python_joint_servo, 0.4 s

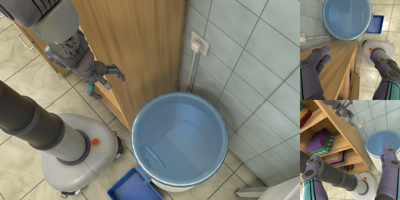R joints 96 39 37 88 16 -56 -20, 305 -83 1167, -23 91 -35, 91 8 -40, 83, tips 0 -50 96, 8 49 97, -8 49 97. L joints 105 7 -5 125 10 35 71, 241 251 1048, 22 18 -96, -2 -98 -19, 56, tips 0 35 96, 8 -33 97, -8 -33 97. Torso joints 609. Camera 521 172 1643, -30 20 -93, 67 74 -6
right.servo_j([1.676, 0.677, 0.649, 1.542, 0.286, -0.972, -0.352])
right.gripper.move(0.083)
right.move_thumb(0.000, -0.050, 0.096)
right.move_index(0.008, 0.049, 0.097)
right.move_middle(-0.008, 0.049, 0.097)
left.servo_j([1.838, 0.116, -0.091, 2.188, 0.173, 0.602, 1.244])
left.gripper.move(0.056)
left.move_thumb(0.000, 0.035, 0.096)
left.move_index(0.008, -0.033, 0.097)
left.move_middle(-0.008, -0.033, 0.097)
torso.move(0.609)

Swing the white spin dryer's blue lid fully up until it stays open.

left.servo_j([1.664, -0.058, -0.064, 2.033, 0.325, 0.887, 1.246])
left.gripper.move(0.036)
left.move_thumb(0.000, 0.022, 0.096)
left.move_index(0.008, -0.018, 0.096)
left.move_middle(-0.008, -0.018, 0.096)
